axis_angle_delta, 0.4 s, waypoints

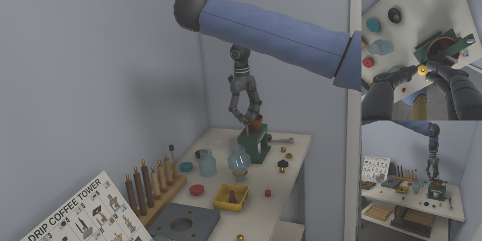R 423 -847 989, -1 0 -100, -85 -53 1, 19, tips 0 -21 176, 15 20 178, -15 21 178. Base. Camera 506 687 1620, 11 -92 -37, -99 -6 -13

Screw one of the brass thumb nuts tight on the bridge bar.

position: 0.0 0.0 -0.1; rotation: 0.06 -0.03 1.00 7.8; gripper: 0.3; thumb: 0.0 0.7 -0.2; index: 0.0 -0.7 -0.2; middle: 0.0 -0.8 -0.2
base: 0.0 0.0 -0.1
